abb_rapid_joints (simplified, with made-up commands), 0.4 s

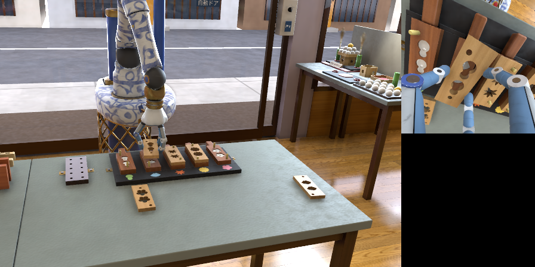R joints 10 31 18 126 -22 26 -56, 424 33 78, -1 0 -100, 15 99 -1, 61, tips 0 -44 147, 31 19 146, -31 19 146. Torso joints 576. Base. Camera 1715 -233 664, -88 30 -37, 30 95 5
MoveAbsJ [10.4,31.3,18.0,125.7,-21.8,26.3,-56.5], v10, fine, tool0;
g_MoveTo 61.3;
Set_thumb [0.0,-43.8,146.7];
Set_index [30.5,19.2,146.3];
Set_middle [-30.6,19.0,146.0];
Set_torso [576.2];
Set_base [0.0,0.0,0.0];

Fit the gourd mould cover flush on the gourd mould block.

MoveAbsJ [24.3,33.3,20.8,122.8,-24.5,28.2,-74.7], v200, fine, tool0;
g_MoveTo 46.2;
Set_thumb [0.0,-30.8,144.5];
Set_index [28.7,10.8,145.2];
Set_middle [-29.4,10.8,145.0];
